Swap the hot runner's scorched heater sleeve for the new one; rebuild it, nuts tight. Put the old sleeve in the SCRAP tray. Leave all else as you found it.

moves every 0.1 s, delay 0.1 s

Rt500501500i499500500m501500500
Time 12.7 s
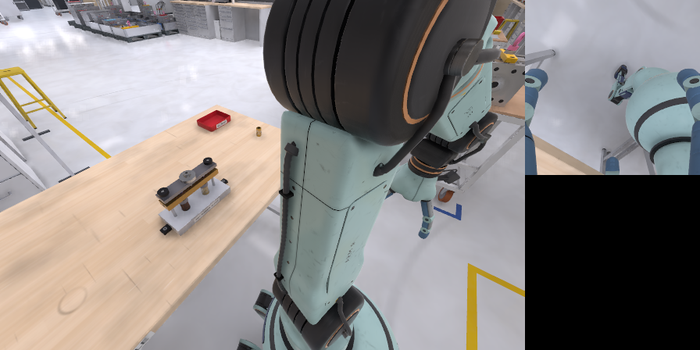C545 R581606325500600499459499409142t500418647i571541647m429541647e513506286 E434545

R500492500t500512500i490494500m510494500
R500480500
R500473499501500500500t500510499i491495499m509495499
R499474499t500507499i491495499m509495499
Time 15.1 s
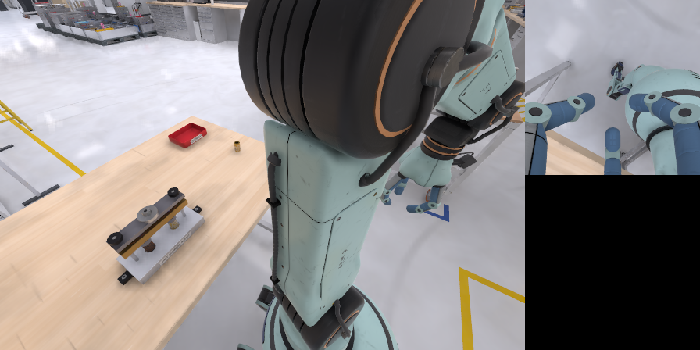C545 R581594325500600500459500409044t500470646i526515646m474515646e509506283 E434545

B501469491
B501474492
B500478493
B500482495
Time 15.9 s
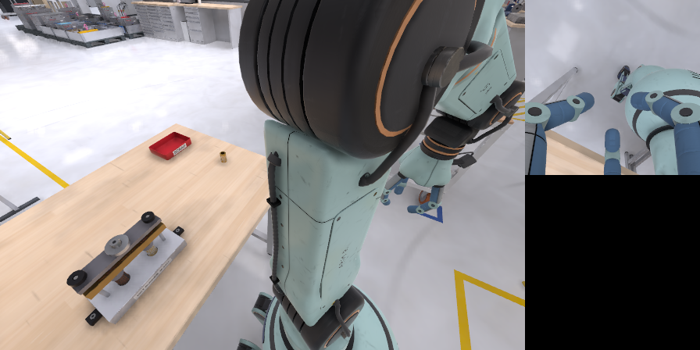C545 R581594325500600500459500409046t500469646i527515647m473515647e509506283 E434545

hold
hold
R493499510500494500500
R484498522500486500500
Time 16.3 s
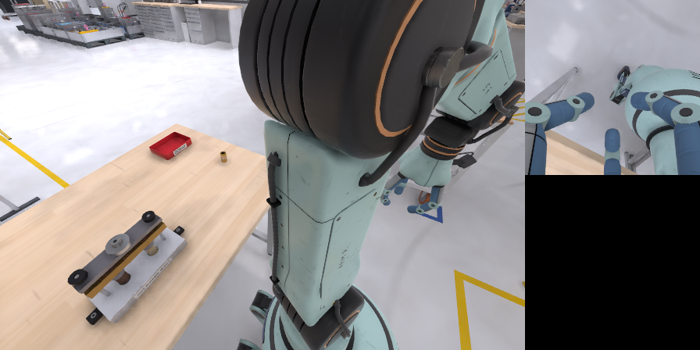C545 R579594326500600500462500407046t500469646i527515647m473515647e509506283 E434545

R473497535500478500500
R465496543500472500500
R459497546500468500500
R455499545500467500500
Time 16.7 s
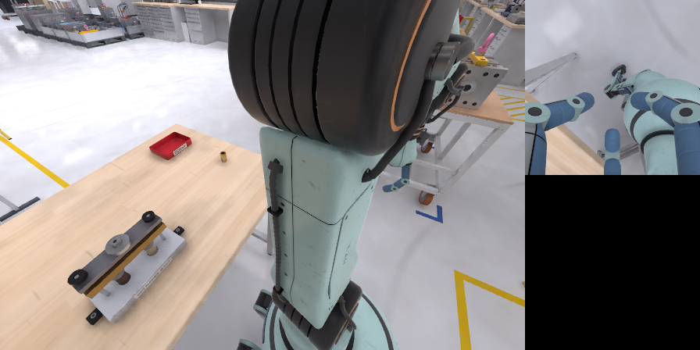C545 R568593341501600499494499400046t500469646i527515647m473515647e508506283 E434545

R450501541501467501500
R448501537501467501500
R444501532501467501500
R443502528501467501500
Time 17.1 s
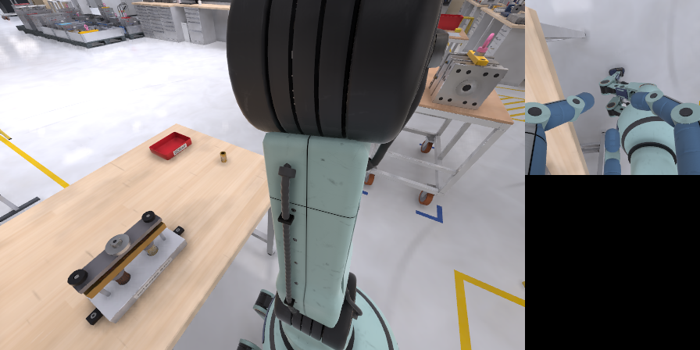C545 R547593358501600499543499410046t500469646i527515647m473515647e507506284 E434545

R441502523500467501500
R440502519500468502500
R438502514501468502500
R437502509501467501500
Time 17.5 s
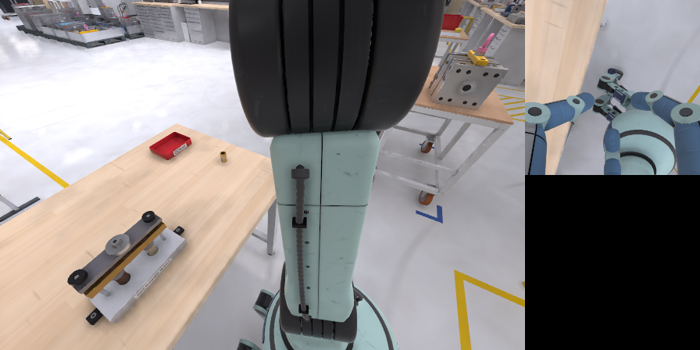C545 R517594368501600500584499445046t500469646i527515647m473515647e506506286 E434545

R436501504500467501500
R437502500500467501500
R436502495500467502500
R437502489500468502500
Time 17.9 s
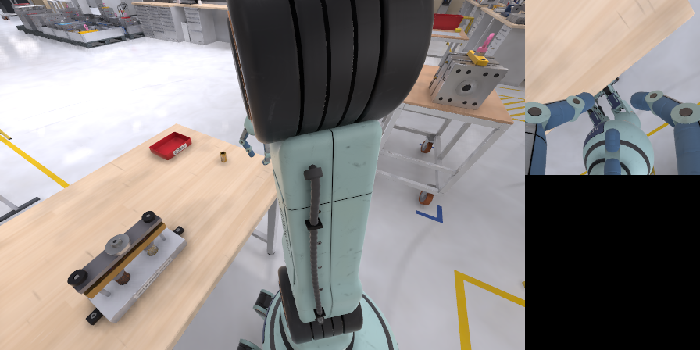C545 R493595369501600500599499486046t500469646i527515647m473515647e505507286 E434545

R438502485500468501500
R438502481500467501500
R440501476500466501500
R443501472500467501500
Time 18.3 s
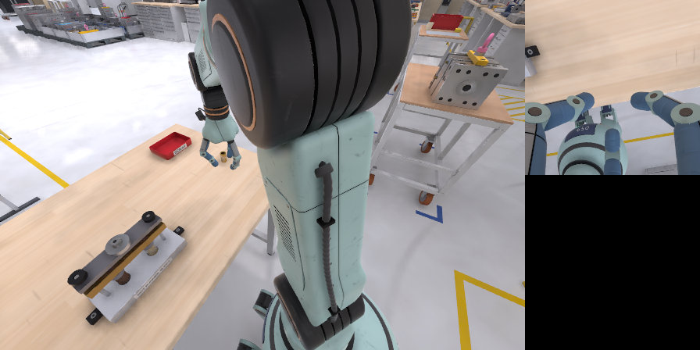C545 R464595360501600500592499540046t500469646i527515647m473515647e502507287 E434545

R444502467499467501500
R446503465499467501500
R450504461499467501500
R454505458499467501500
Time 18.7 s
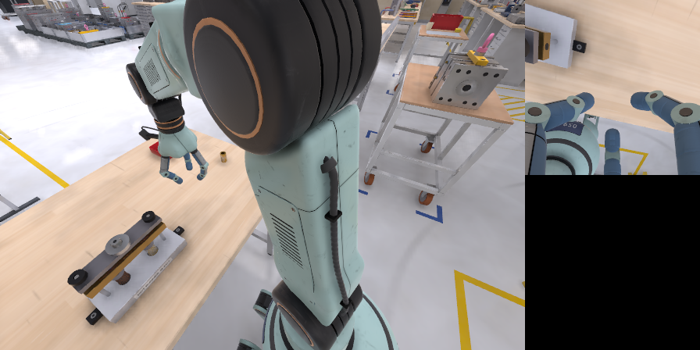C545 R441596345501600500562499579046t500469646i527515647m473515647e499508287 E434545

R456506455499467502500
R460507456499470501500
R470506465499477501500
R480504476499484501500
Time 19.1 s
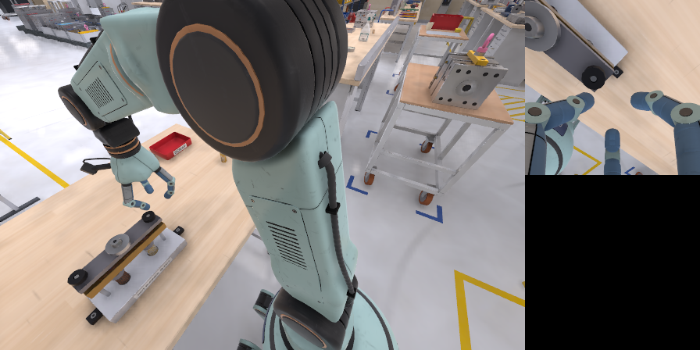C545 R425599329501600500527500596046t500469646i527515647m473515647e496509287 E434545

R490502488500491501500
hold
hold
hold
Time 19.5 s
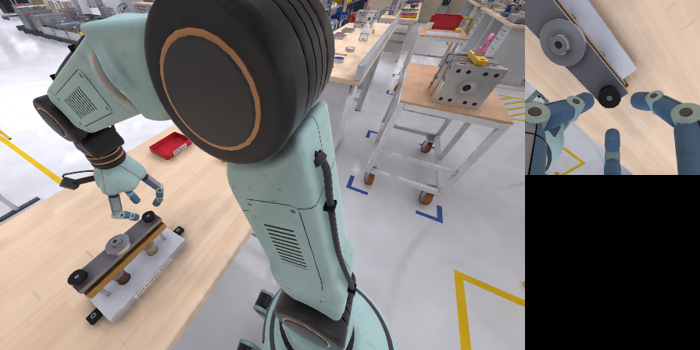C545 R421599325500600500516500599046t500469646i527515647m473515647e495509287 E434545

R500501500499511500500
R500503499499524500500
R500506498500537500500
R500508498500548500500
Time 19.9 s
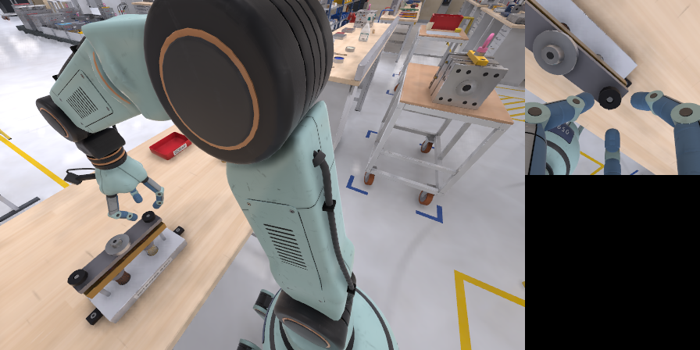C545 R421600324500600500539500592046t500469646i527515647m473515647e494509287 E434545

R501510498500552500500
R501513498500551500500
R500515499500541500500
R500515500500527500500
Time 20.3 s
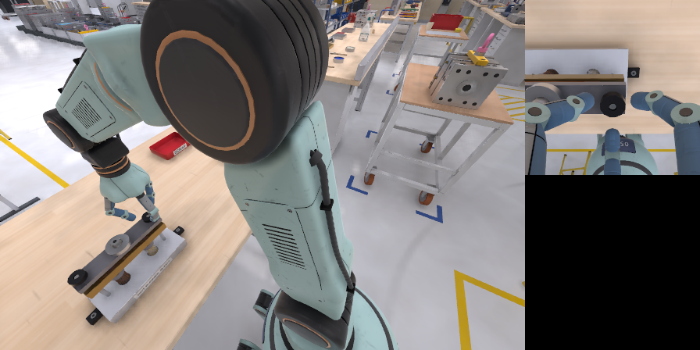C545 R422605324500600500591500542046t500469646i527515647m473515647e494509287 E434545

R500509500500515500500
R500503500
hold
hold
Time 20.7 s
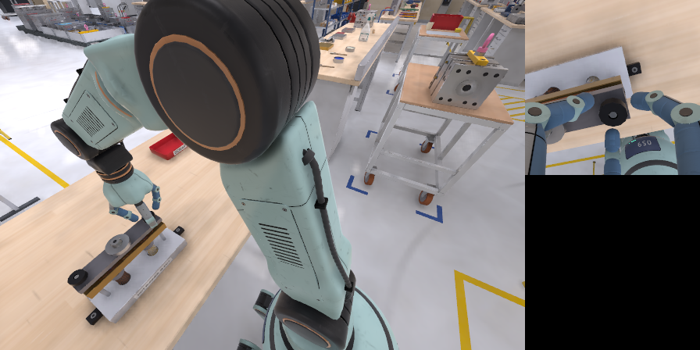C545 R422609324500600500597500524046t500469646i527515647m473515647e492510288 E434545

Rt500505500i494497500m506497500
Rt500511500i489494500m511494500
Rt500509500i493496500m507496500
Rt500510496i487492494m513492494
Rt500523488i471483480m529483480
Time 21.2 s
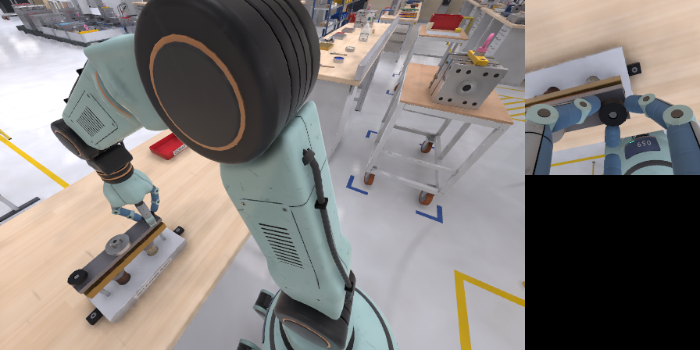C545 R422609324500600500597500524029t500478647i520511647m481511647e492510288 E434545

Rt500534477i459476463m541477463
R500499500500499500500t500535475i458476460m542476460
R500499499500494500500t500535476m541477461
R501498499500488500500t500534477
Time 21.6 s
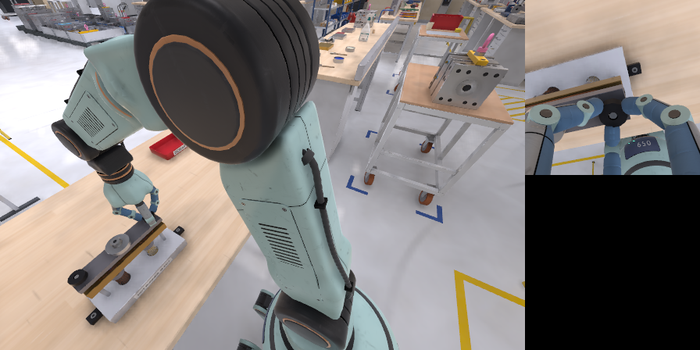C545 R422609324500600500597500526023t500481645i517510645m483509645e492510288 E434545

R501498499500484500500
R501498499500482500500
R501498499500474500500m542481462
R501498500500465500500
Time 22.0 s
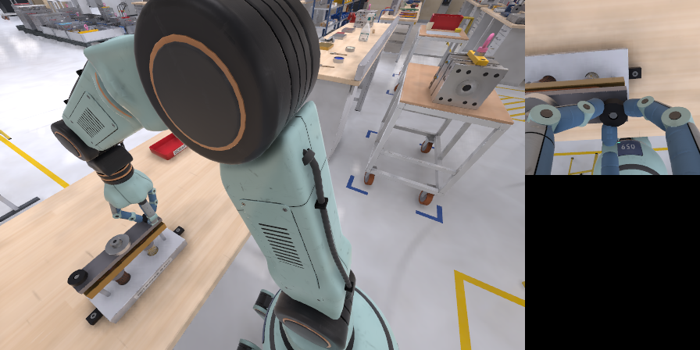C545 R422609323500600500587500550022t500482644i515513645m482505645e492510287 E434545

R500498500500454500500i462470460m544485462
R500498501500446500500i465468461m545487462
R501498501500442500500
R500498501500441500500i466466461m546489462
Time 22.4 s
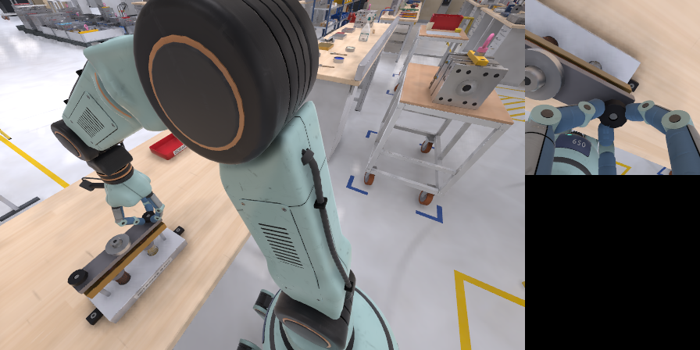C545 R422609323500600500543500590022t500482644i512515645m480503645e492510288 E434545

R500498501500441500500
R500498501500441501500i465466460m547489462
R499498501500441501500
R499499500501441500500
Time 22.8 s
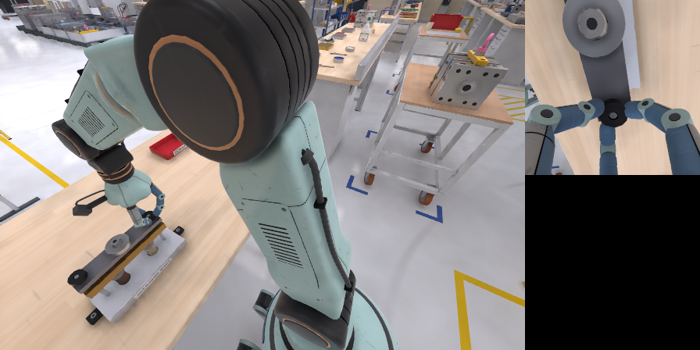C545 R422609324500600499448500585022t500482644i515513645m482505645e492510288 E434545

R498499500501441500500i464467460m546489462
R498499499500441500500
R498499499500440500500
R498499498500441500500
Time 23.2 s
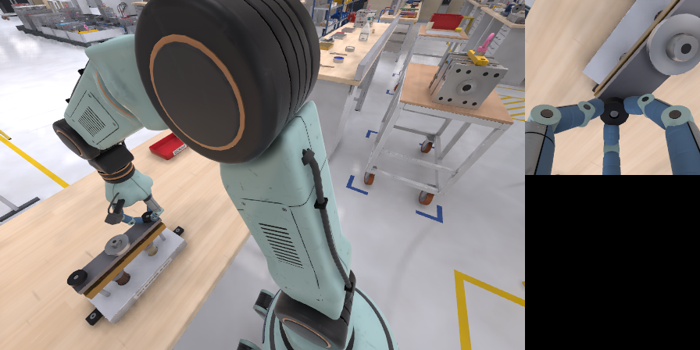C545 R422609324500600500401500514022t500482644i521509646m486509645e492510287 E434545

R499499496500441500500i456473459m539483465
R500499495501442500500t500532478i453477459m536481466
R502499493501440500500i449484459m532473464
R503498493500441500500
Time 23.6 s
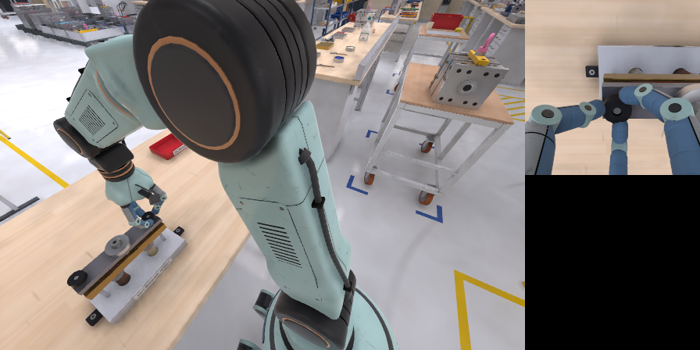C545 R421609325500600500426500433023t500484643i527501646m493514643e492510287 E434545

R504499494500441500500
R504499496500441500500
R504499497500441500500i453480459m537477462
R504499498500441500500i455477460m539479461
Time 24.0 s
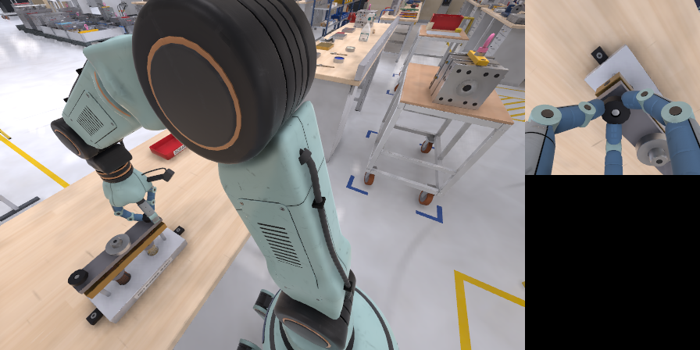C545 R421609324500600499505499400022t500483644i522508646m486508645e492510288 E434545

R503499499501443500500m541481460
R504499500501449501500
R504499501500469501500i455476460
R504499502500489500500
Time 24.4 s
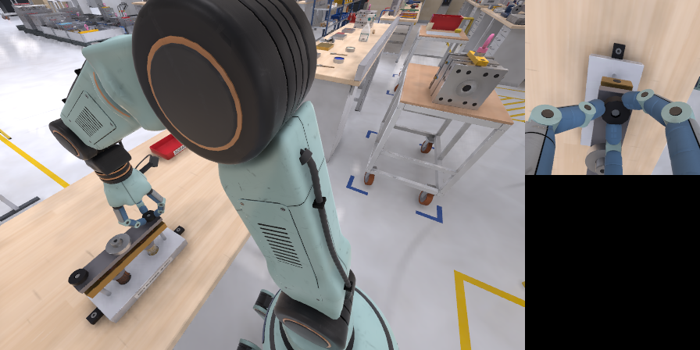C545 R421609323500600500574500432022t500483644i523506646m487509645e492510288 E434545

hold
Ri455476460m540480461
R501500501500500500500
hold
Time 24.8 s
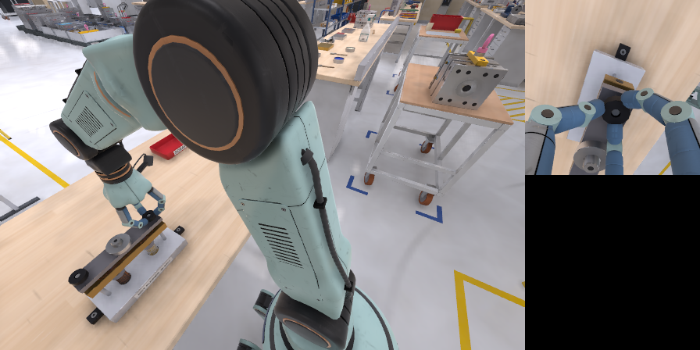C545 R421609323500600500577500436022t500483644i524504646m489511644e492510288 E434545

hold
Rt499531478i451482459m533476464
R504499504
Ri447489460m528471465
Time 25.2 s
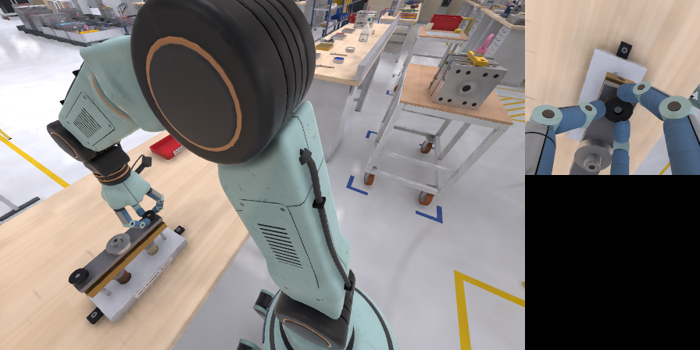C545 R420609323500600500577500436024t500485643i529497645m496516642e492510288 E434545

hold
R505498505500502500500t500517490i466488481m519483483
R506498506500506500500t500502499i496498499m503498499
R507498506500512499500t500498500i501500500m499501500
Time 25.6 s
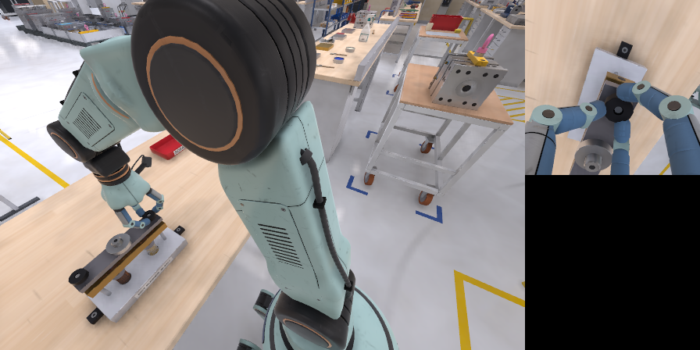C545 R421609323499600500576500435025t500484643i529497645m495515643e492510288 E434545

R506499506499517499500t500497500i503501500m498503500
R505500504499524500500t500493500i506507500m491506499
R503500502500532500500t500490501i501512501m488503500
R501500500500541500500t500490502i499510501m485500501
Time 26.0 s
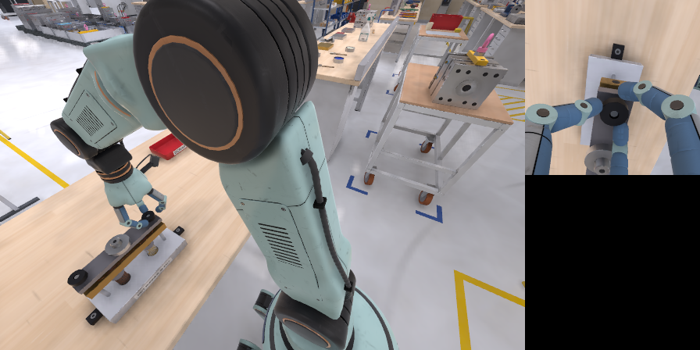C545 R422608324500600499559500420034t500478644i531499645m487519645e492510288 E434545

R500501500500551499500t500496502i496509501m490497502
R500500500500557499500t500499501i496507500m495497501
R500500500500560500500m499497501
R500500500499560500500i498503500
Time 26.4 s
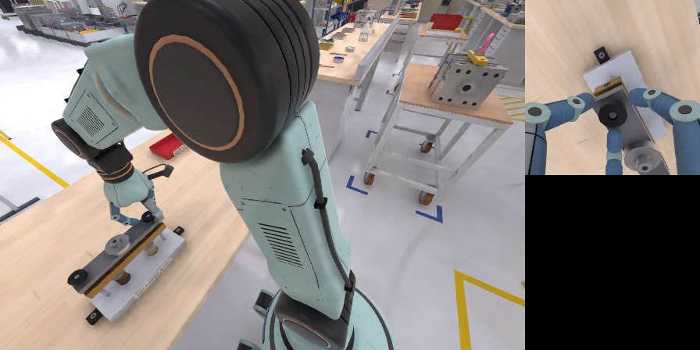C545 R422608324500600500480500402045t500470646i528513646m474517646e492510288 E434545

R500500500499559500500
R500500500500559500500
R500500500500560500500
R500500500499559500500
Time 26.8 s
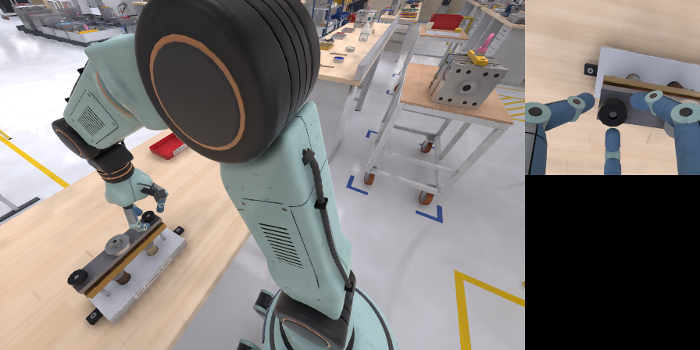C545 R422608324500600500411500454044t500470646i526515646m474515647e492510288 E434545

R500500500499560500500
R500500500500559499500
R500500500500560499500
R500500500500560500500
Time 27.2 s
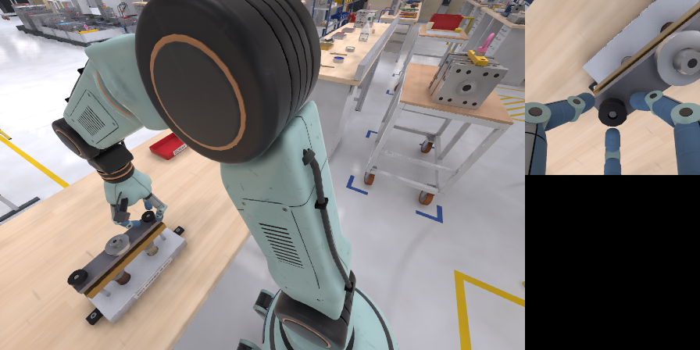C545 R422608324500600500408500540044t500470646i526515646m474515647e492510288 E434545

R500500500499559500500
R500500500499559500500
R500500500500561500500
R500500500500560500500
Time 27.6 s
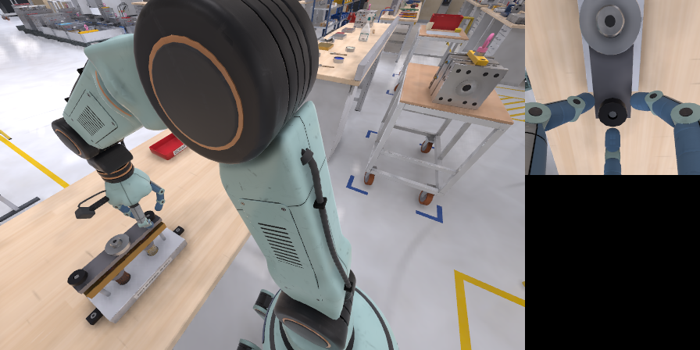C545 R422608324500600499474501597044t500470646i526515646m474515647e492510288 E434545

R500500500500559500500
R500500500500560500500
R500500500500559500500
R500500500500560500500
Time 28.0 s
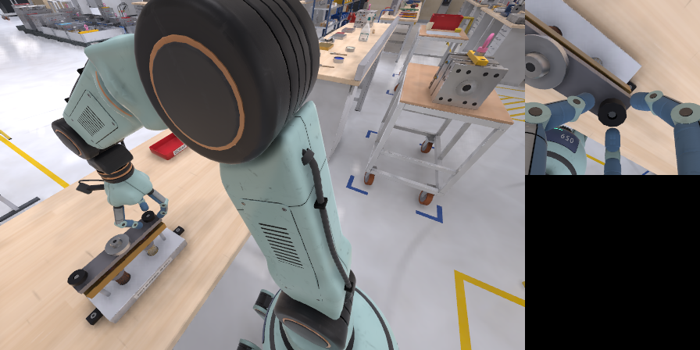C545 R422608324500600500559500580044t500470646i526515646m474515647e492510288 E434545

R500500500500559500500
R500500500499559500500
R500500500499557500500
R500500500500544499500
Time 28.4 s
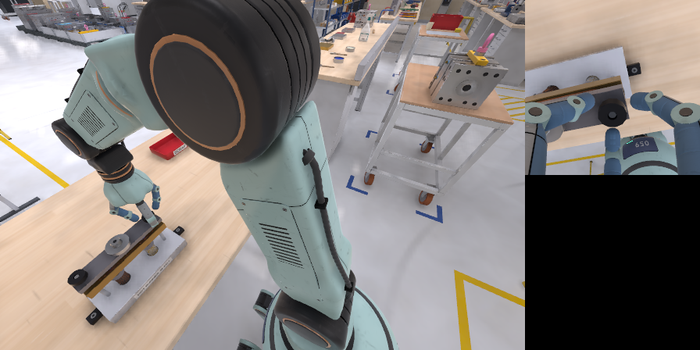C545 R422608324500600499600500507044t500470646i526515646m474515647e492510288 E434545

R500500499500523499500
R500500500500506500500
R500500500
hold
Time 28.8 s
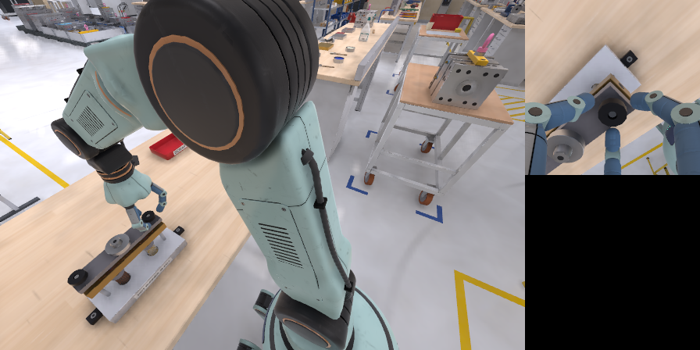C545 R422608324500600500597500475044t500470646i526515646m474515647e492510288 E434545

R500500500500498500500t500510500i491495500m504497500
R500500500500495500500
R500500500500490500500t500505500i496498500m505497500
R500500500500484500500t500503500i497498500m505497500
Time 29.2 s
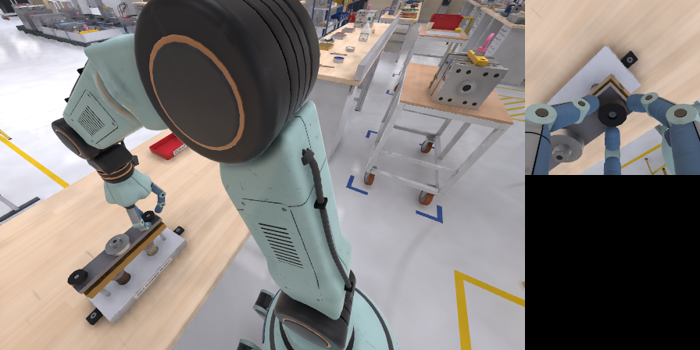C545 R422608324500600500598500481031t500478646i520511647m477513647e492510288 E434545

R500500500500477500500t500499500i500499500m505497500
R500500500500469500500t500510496i487492494m512493494
R500500500500460500500t500518492i477487487m520489488
R500500500500449501500t500519491i477486486m521489487
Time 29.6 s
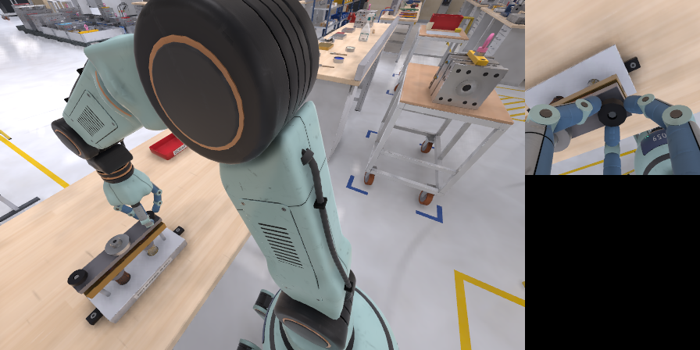C545 R422609324500600499598500520026t500479646i518511646m482510646e492510288 E434545

R500499500500443501500t500520490i476486485m523488486
R500499499501440500500t500521489i475485483m525487484
R500499500501441500500t500522488i474485482m526486483
R501499500500440500500t500522487i472484480m527485481
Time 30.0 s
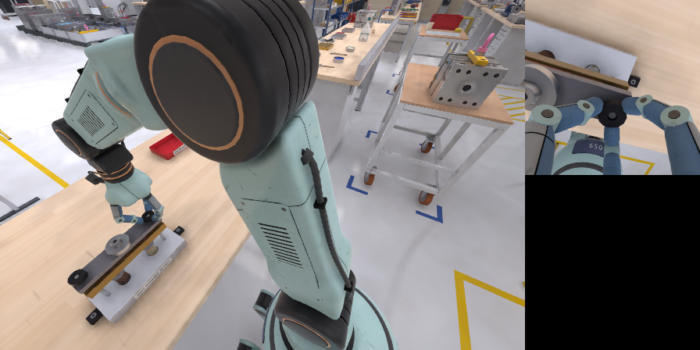C545 R422609324500600500549500587024t500480646i517510646m482510646e492510288 E434545

R501499500500441500500t500523487m528485481
R501499500500439500500t500522488
R501499501500440500500
R500499501500441500500
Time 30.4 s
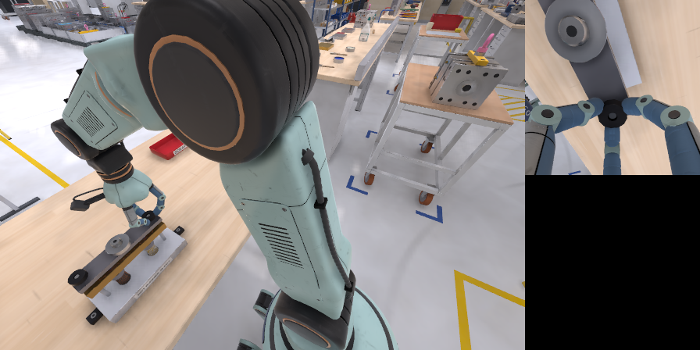C545 R422609324500600500464500593024t500481645i517510646m482510646e492510288 E434545

R500499501500440501500
R500499501500440501500
R500499501501441500500
R500499501501441500500
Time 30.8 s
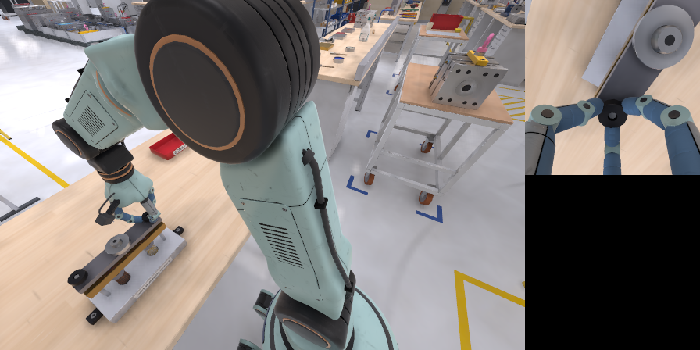C545 R422609324500600499408500540024t500481646i517510646m482510646e492510288 E434545

R500499501500441500500
R499499501500441500500
R499499501500440500500
R499499500500439501500
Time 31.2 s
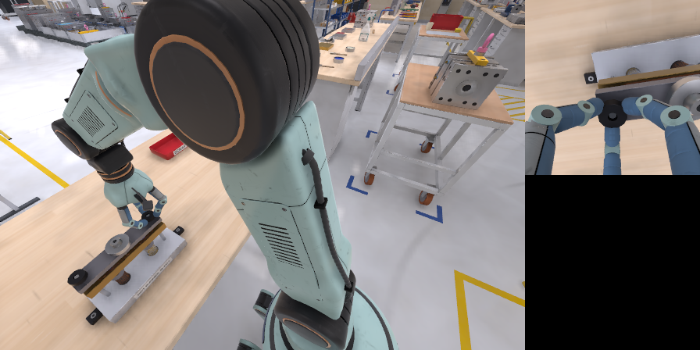C545 R422609324500600500416500446024t500481645i517510646m482510646e492510288 E434545

R499499500500439501500
R499499500501440501500
R499499500501440500500
R499499500500440500500
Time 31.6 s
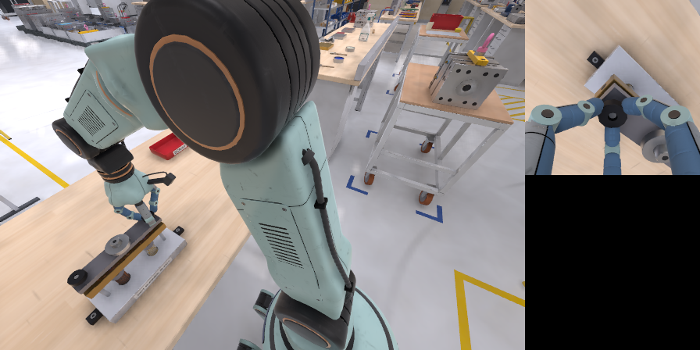C545 R422608324500600500480500402024t500481645i517510646m482510646e492510288 E434545

R499499500500441500500
R500499499500444501500
R500499499500456501500
R500499499500478500500
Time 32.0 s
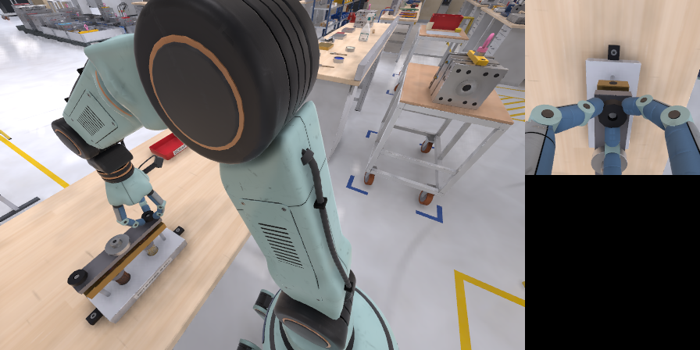C545 R422608324500600499568500427024t500481646i517510646m482510646e492510288 E434545

hold
R500499499500499500500
hold
hold
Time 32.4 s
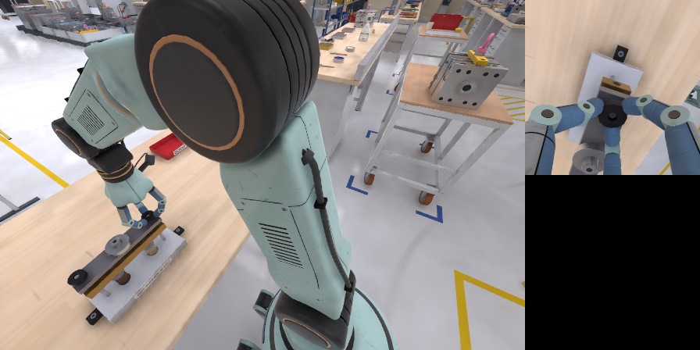C545 R422608324500600500576500436024t500481645i517510646m482510646e492510288 E434545

R500499499500504500500t500513494i483491491m516491491
R500499499500509500500t500501500i498499500m502499500
R500499499500515500500t500498500i501501500m498501500
R500499499500520500500t500496500i502502500m497502500
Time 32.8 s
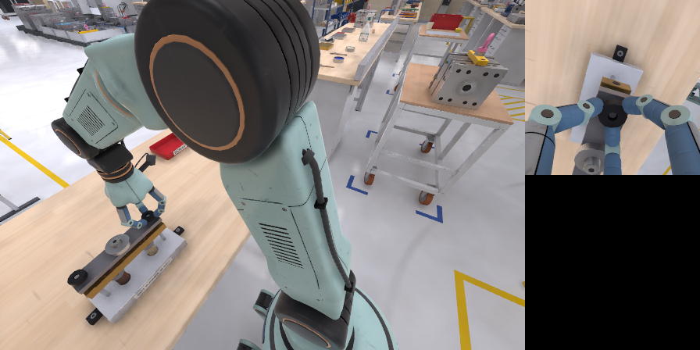C545 R422608324500600500570500429026t500479646i519510647m482511646e492510288 E434545

R500500500500528500500t500493499i506505499m493504499
R500500500500537500500t500492500i507505499m493504500
R500500500500547500500i506504500
R500500500499555500500i503501501
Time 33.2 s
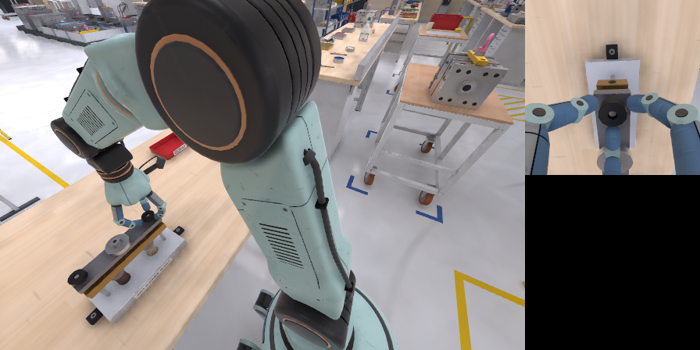C545 R422608324500600500538500408039t500472646i524514646m476514646e492510288 E434545

R500500500499558500500m499500501
R500500500499560499500
R500500500500559499500
R500501500500560500500
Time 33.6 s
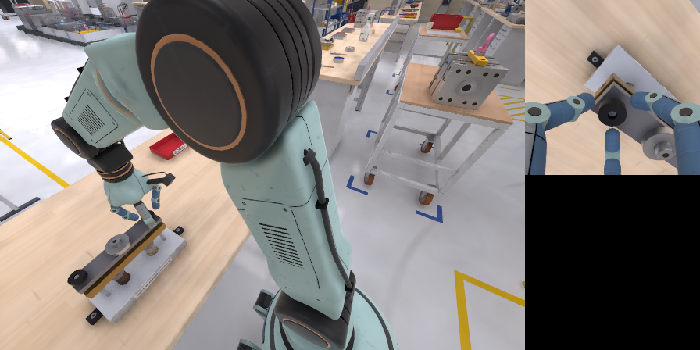C545 R422608324500600499446500416045t500470646i527515647m473515647e492510288 E434545

R500500500500559500500
R500500500499559500500
R500500500499559500500
R500500500500560500500
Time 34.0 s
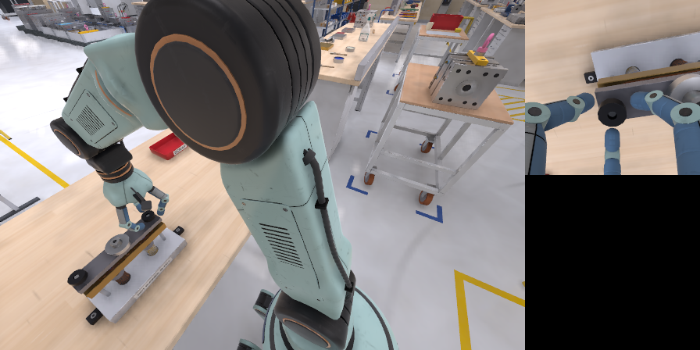C545 R422608324500600500403500477045t500470646i527515647m474515647e492510288 E434545

R500500500500560499500
R500500500499560500500
R500500501499560500500
R500500500500560500500
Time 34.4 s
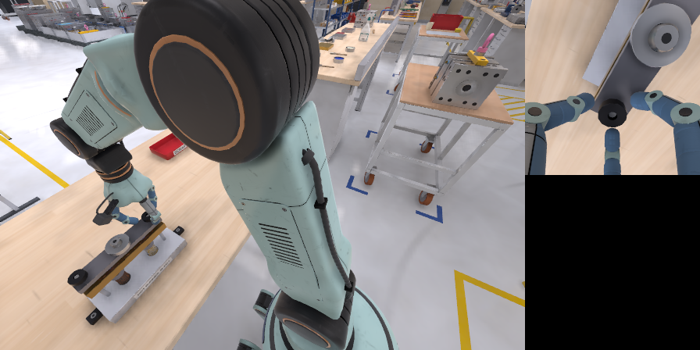C545 R422608324500600499429500571045t500470646i527515647m474515647e492510288 E434545

R500500500500559500500
R500500500500559500500
R500500500500559500500
R500500500499560500500
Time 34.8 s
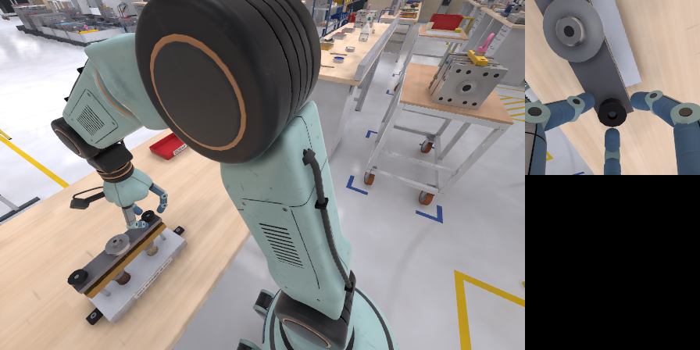C545 R422608324500600500510500599045t500470646i527515647m474515647e492510288 E434545

R500500500499560500500
R500500500500560499500
R500500500500559499500
R500500500500560500500
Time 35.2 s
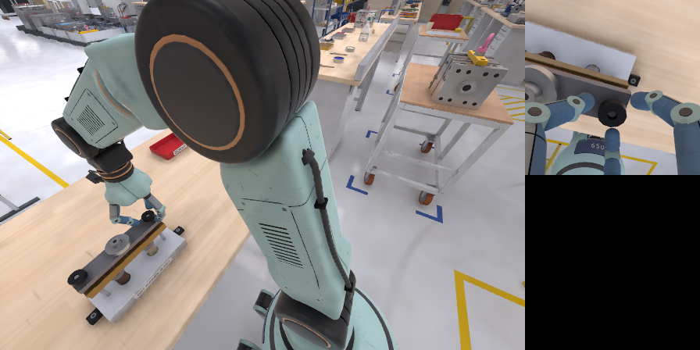C545 R422608324500600500584500554045t500470646i527515647m474515647e492510288 E434545

R500500500500557500500
R500500500500552500500
R500500500500531500500
R500500500500511500500
